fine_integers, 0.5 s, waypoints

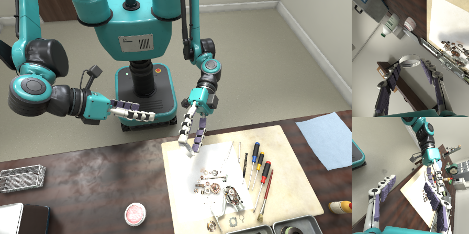R 672 -1 972, -10 79 -60, 73 47 49, 80. L 778 125 947, 88 -46 -12, 18 56 -81, 59. Camera 960 29 1436, -48 13 -87, 18 98 4
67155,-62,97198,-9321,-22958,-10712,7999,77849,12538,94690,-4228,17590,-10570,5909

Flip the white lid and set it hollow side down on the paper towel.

70108,6215,99236,-10379,-18185,-12105,7999,70784,14928,97523,-5247,15135,-15026,5399
